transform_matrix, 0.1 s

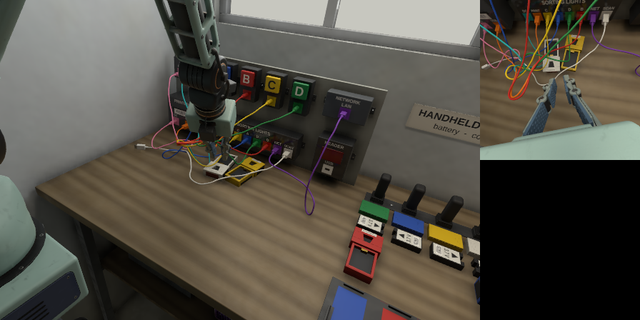R 518 -29 941, 48 19 -86, 37 -93 0, 19. Base. Camera -10 -394 1307, 75 42 -52, 53 -84 8
matrix: 0.799 0.366 0.477 0.518 0.315 -0.931 0.187 -0.029 0.512 0.001 -0.859 0.941; gripper: 0.019
base: 0.000 0.000 0.000

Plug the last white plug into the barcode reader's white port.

matrix: 0.782 0.406 0.473 0.502 0.344 -0.914 0.217 -0.001 0.520 -0.007 -0.854 0.913
